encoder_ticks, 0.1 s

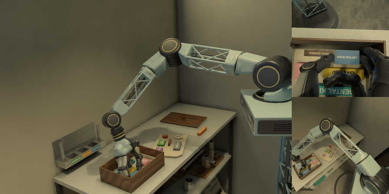R joints 32 80 52 87 -49 64 -29, 680 59 43, -38 17 -91, 47 88 -3, 75, tips 0 -30 176, 30 76 178, 0 69 178, -30 -25 119. Torso joints 681. Camera 395 1313 838, 16 -94 -31, -99 -14 -6
2410,2955,2634,3040,1496,2777,1721,75,0,-30,176,30,76,178,0,69,178,-30,-25,119,681

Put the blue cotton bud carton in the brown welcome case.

2410,2955,2634,3040,1496,2777,1721,84,0,-35,176,30,76,178,0,73,178,-30,-25,120,681
